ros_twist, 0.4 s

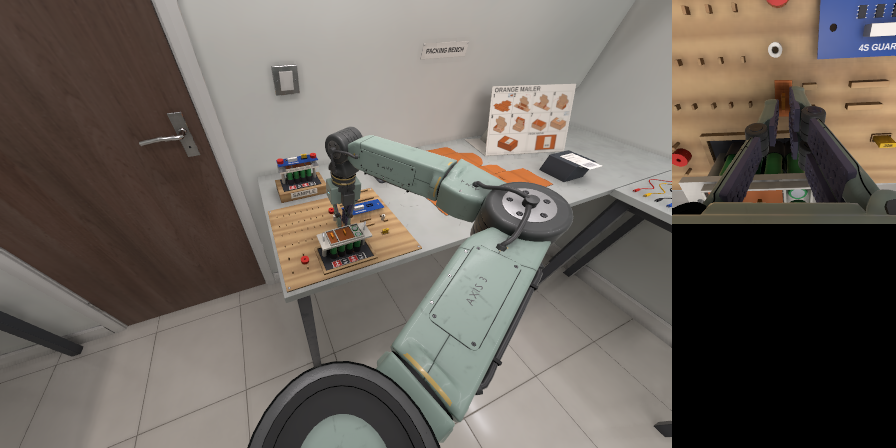R 743 24 40, 0 0 -100, 38 -93 0, 10. Base. Head 4 44. Camera 238 6 518, 72 5 -70, 7 -100 0

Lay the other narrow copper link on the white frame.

twist: {linear: {x: -0.001, y: 0.000, z: -0.036}, angular: {x: 0.00, y: 0.00, z: 0.01}}
gripper: {position: 0.010}
cmd_vel: {linear: {x: 0.000, y: 0.000}, angular: {z: 0.000}}
head: {pan: 0.00, tilt: 0.00}
